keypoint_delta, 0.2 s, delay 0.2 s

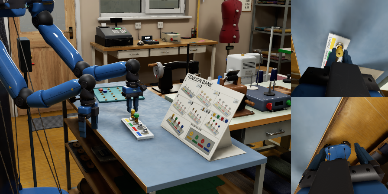R -249 605 1466, 0 100 0, -36 0 -93, 94. L -60 579 1691, 0 100 0, 88 0 48, 24. Base. Camera 652, 0 29 96, 100 -1 0

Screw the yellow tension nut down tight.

R500500500 L500501500501501478500501522 B500500500
